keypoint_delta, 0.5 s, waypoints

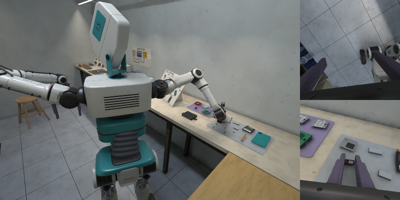R 604 617 974, 54 58 61, 75 -1 -66, 25. L -548 531 861, 0 100 0, 95 0 31, 128. Base. Camera 1446, 1 42 91, 100 -2 0

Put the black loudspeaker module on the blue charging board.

R500469500504501497497501503 B500500500
